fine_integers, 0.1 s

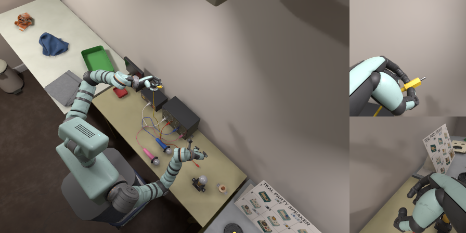R 534 -296 292, 66 30 -69, 26 -95 -17, 13, tips 14 21 90, 14 58 92, 5 36 63. L 497 35 607, 24 -94 -26, -97 -26 4, 2, tips 15 -28 91, 15 -48 91, 5 -38 53. Base. Camera 90 -443 1464, 36 32 -88, 73 -68 6
53441,-29603,29240,-26577,-2559,-10857,1332,1417,2104,9048,1409,5775,9186,532,3618,6257,49740,3526,60673,16228,-12062,12028,207,1463,-2837,9065,1536,-4808,9117,527,-3801,5287,0,0,0

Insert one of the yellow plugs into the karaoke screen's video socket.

53390,-29611,29246,-26582,-2568,-10870,1385,1336,2064,9032,1410,5827,9236,534,3624,6186,49539,3994,60712,16204,-12045,12058,0,1614,-3661,8731,1669,-4057,8713,525,-3817,5222,-9,-3,1
